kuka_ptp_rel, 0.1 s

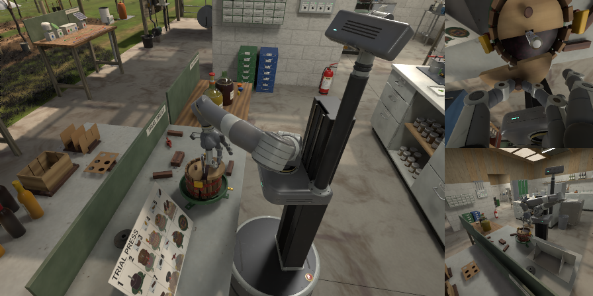R joints -71 60 -106 130 13 112 17, 367 -5 1028, -19 9 -98, -42 -91 0, 9, tips 0 -19 175, 30 95 176, 0 14 177, -30 95 176. Torso joints 743. Base. Camera 370 878 1790, -2 -79 -61, -100 2 1

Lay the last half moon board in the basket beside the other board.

PTP_REL {A1 2.76, A2 1.24, A3 1.06, A4 -0.27, A5 1.52, A6 0.01, A7 -0.34}
GRIP(0.0)
